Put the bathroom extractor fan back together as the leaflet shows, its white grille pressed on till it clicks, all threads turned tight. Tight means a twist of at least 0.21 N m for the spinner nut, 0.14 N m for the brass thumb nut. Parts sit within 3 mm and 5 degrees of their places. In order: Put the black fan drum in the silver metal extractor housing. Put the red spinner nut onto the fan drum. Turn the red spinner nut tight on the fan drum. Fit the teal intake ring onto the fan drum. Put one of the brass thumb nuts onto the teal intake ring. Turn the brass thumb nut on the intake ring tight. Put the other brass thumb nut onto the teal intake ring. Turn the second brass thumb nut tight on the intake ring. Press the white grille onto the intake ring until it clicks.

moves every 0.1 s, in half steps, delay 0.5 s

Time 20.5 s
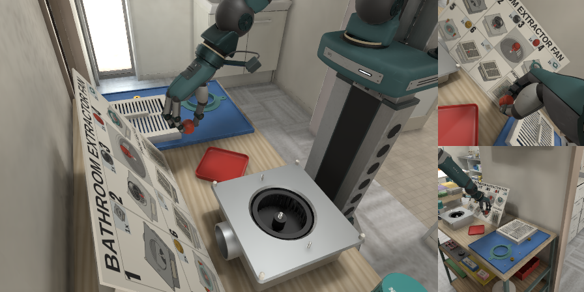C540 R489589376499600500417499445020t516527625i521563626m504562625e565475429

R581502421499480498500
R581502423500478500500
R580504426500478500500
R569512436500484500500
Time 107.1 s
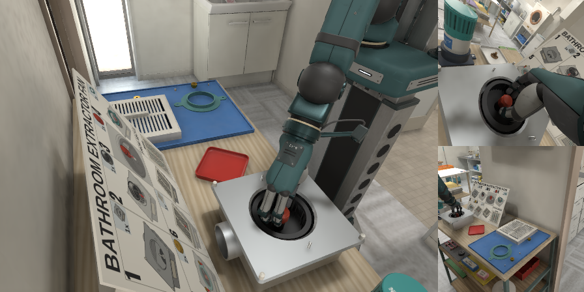C540 R534603332501600496442497419033t514523625i522571626m504571625e577483406

R502500499500500500500
hold
Rt500506500i500494500m500495500
hold
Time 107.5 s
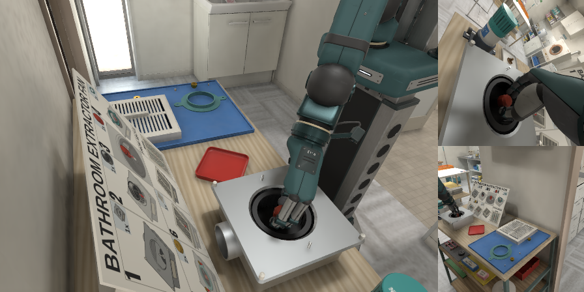C540 R534603331477597504475499403033t515523625i521571626m504571625e578483405

Rt500505500i500494500m500495500
Rt500499500i500494500m500495500
Ri500494500m500495500
Ri500499499m500495500
Rm500495500
Rm500495500
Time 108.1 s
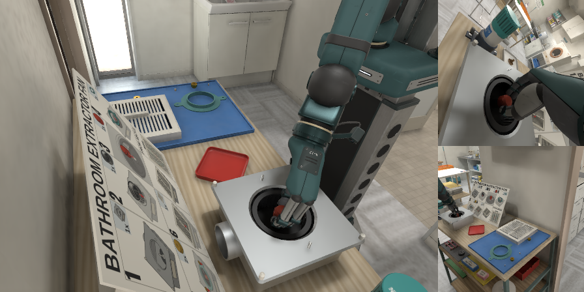C540 R535603331476597504476499403027t515525625i521567626m504568625e579483405

Rt501506499i500497499m500499499
Rt501514497i500492498m501497498
Rt502520495i500488497m501495497
Rt501517495
